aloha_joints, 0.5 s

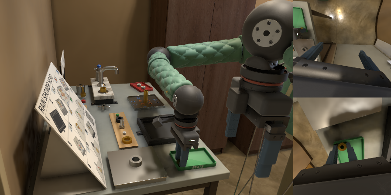R joints 81 10 -90 106 81 -90 -93, 596 206 28, 0 0 -100, 16 -99 0, 27. L joints 96 82 -79 125 -80 104 -136, 560 469 252, 0 0 -100, 0 100 0, 110. Torso joints 625. Base. Camera 784 811 493, -10 -92 -38, -99 9 5
[1.673, 1.436, -1.371, 2.182, -1.392, 1.808, -2.373, 1.00, 1.416, 0.172, -1.575, 1.847, 1.411, -1.579, -1.626, 0.24, 0.625, 0.000, 0.000, 0.000]

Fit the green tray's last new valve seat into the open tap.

[1.673, 1.436, -1.371, 2.183, -1.391, 1.808, -2.372, 1.00, 1.418, 0.186, -1.575, 1.860, 1.413, -1.583, -1.626, 0.23, 0.625, 0.000, 0.000, 0.000]
